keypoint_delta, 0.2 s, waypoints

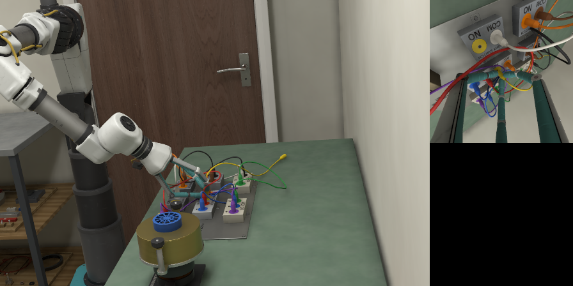R -99 609 1461, 63 72 29, 60 -69 40, 12, tips 0 -15 200, 9 7 198, -9 6 199. Base. Camera 664, -3 31 95, 99 11 0

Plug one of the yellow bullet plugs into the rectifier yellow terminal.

R501503499504493506490510497i491497497m509496497 B500500500
